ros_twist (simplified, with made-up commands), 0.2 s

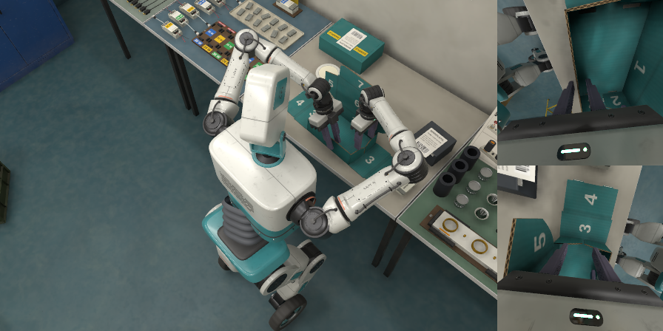R 467 -59 80, 2 -2 -100, -100 -3 -2, 62. L 392 21 50, 2 -34 -94, 100 5 0, 30. Base. Camera -377 -614 1556, 27 44 -86, 77 -63 -9

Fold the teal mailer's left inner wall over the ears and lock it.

right_twist: {linear: {x: 0.000, y: 0.000, z: 0.000}, angular: {x: 0.00, y: 0.00, z: 0.00}}
right_gripper: {position: 0.061}
left_twist: {linear: {x: 0.000, y: 0.062, z: 0.171}, angular: {x: 0.11, y: -0.07, z: -0.31}}
left_gripper: {position: 0.030}
cmd_vel: {linear: {x: 0.000, y: 0.000}, angular: {z: 0.00}}
